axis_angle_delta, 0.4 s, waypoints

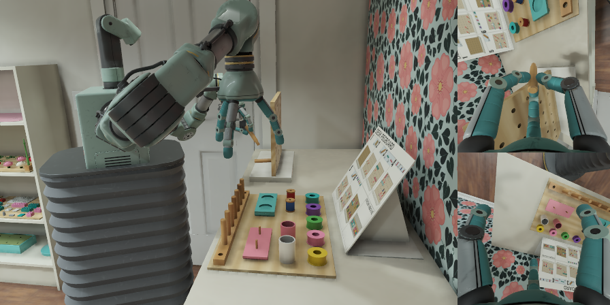R 305 -410 351, 0 0 -100, 57 82 0, 142, tips 0 -82 147, 71 41 147, -71 41 147. L 499 228 236, 43 -44 -79, -85 9 -51, 11, tips 0 13 146, 13 -7 146, -11 -6 146. Base. Camera 119 -1125 530, 20 94 -26, 97 -22 -5

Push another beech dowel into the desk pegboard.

right position: 0.0 0.0 0.0; thumb: 0.0 0.0 0.0; index: 0.0 0.0 0.0
left position: 5.8 14.7 -3.1; rotation: -0.45 -0.81 0.37 22.5; gripper: 0.0; thumb: 0.0 -0.6 -0.3; index: -1.0 0.5 -0.5; middle: 0.9 0.4 -0.5
base: 0.0 0.0 0.0
